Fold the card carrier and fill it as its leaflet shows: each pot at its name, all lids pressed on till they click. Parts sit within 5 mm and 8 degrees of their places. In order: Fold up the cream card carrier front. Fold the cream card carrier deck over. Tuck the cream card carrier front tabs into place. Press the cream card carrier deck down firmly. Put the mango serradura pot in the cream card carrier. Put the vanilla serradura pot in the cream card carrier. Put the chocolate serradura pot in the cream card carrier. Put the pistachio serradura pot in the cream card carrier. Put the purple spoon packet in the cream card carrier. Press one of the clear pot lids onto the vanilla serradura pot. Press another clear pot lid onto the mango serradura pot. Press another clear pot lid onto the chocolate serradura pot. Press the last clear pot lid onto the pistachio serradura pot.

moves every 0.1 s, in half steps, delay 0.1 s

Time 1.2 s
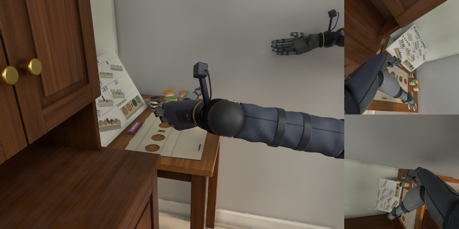C524 R613545538404490475473544586096t515488623i521606624m504606625r487607622l472604602e735537488 L503563422510503599593465491096t515512623i521394624m504394625r487393622l472396602e601563361

hold
B502500505
B509500517
B517501534
R492502502 L494504501 B525501549
L493504499 B531502559
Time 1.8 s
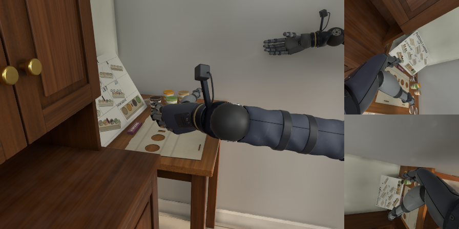C524 R597544537406489466465544583096t515488623i521606624m504606625r487607622l472604602e722538498 L499563411501503600594465500096t515512623i521394624m504394625r487393622l472396602e601563360

B535502566
R497500497 L499502496 B536502568
B534502565
R501498498 B530502560
R502498500 L502498500 B525501549
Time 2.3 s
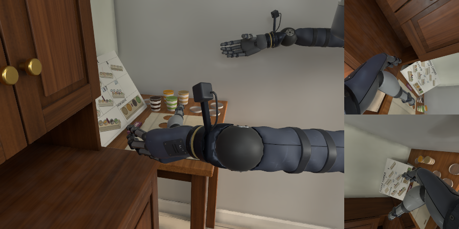C524 R552545526417490445446544572096t515488623i521606624m504606625r487607622l472604602e684538519 L488564380477503597591464523096t515512623i521394624m504394625r487393622l472396602e600563356

B518501534
B510500518
R508498501 L504496504
R510498503 L504496504
hold
